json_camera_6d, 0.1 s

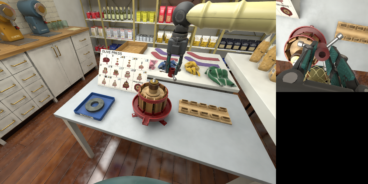R 179 -120 589, 1 77 64, 90 27 -34, 33. Head 11 40. Camera 1352, 0 -77 -64
{"arm": {"position": [0.179, -0.120, 0.589], "rotation": [0.433, -0.578, 0.692, 0.902, 0.273, -0.336], "gripper": 0.033}, "head": [0.186, 0.698]}

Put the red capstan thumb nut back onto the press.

{"arm": {"position": [0.138, -0.132, 0.559], "rotation": [0.433, -0.576, 0.693, 0.901, 0.274, -0.336], "gripper": 0.001}, "head": [0.189, 0.696]}
